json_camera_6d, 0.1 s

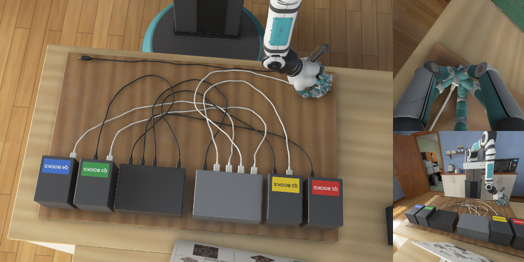R 399 -142 1502, 71 30 63, -33 94 -8, 13, tips 0 -15 144, 11 -5 142, 7 9 142, -4 18 144, -13 -10 143. Base. Camera 1412, 0 -31 -95
{"arm": {"position": [0.399, -0.142, 1.502], "rotation": [0.620, 0.153, -0.770, -0.329, 0.941, -0.078], "gripper": 0.013, "thumb": [0.000, -0.015, 0.144], "index": [0.011, -0.005, 0.142], "middle": [0.007, 0.009, 0.142], "ring": [-0.004, 0.018, 0.144], "little": [-0.013, -0.010, 0.143]}, "base": [0.000, 0.000, 0.000]}

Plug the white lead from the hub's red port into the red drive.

{"arm": {"position": [0.399, -0.142, 1.504], "rotation": [0.617, 0.154, -0.772, -0.329, 0.941, -0.075], "gripper": 0.017, "thumb": [0.000, -0.018, 0.146], "index": [0.016, -0.005, 0.145], "middle": [0.009, 0.013, 0.145], "ring": [-0.010, 0.014, 0.145], "little": [-0.017, -0.005, 0.145]}, "base": [0.000, 0.000, 0.000]}
